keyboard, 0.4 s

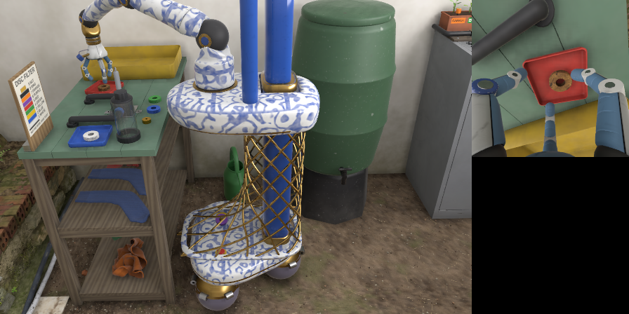R -608 654 1751, 1 100 0, -53 0 85, 77, tips 0 -49 146, 39 22 146, -40 22 147. Base. Camera 1528, -2 53 85, 100 3 0

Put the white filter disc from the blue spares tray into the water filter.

> d14 r7 s88 k1 q3 l1 index 1 1 0
